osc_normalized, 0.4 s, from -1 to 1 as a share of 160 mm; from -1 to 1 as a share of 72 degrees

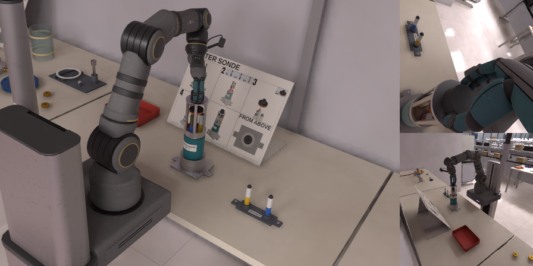R 414 2 276, 10 6 -99, -82 -57 -11, 48, tips 13 9 104, 20 70 105, 6 70 105. Base. Camera -592 -670 889, 71 46 -53, 58 -81 7

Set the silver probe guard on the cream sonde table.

[-0.005, 0.000, -0.001, 0.000, 0.000, -0.007, -0.20, 0.000, 0.000, 0.000, 0.000, 0.000, 0.000, 0.000, 0.000, 0.000, 0.000, 0.000, 0.000]
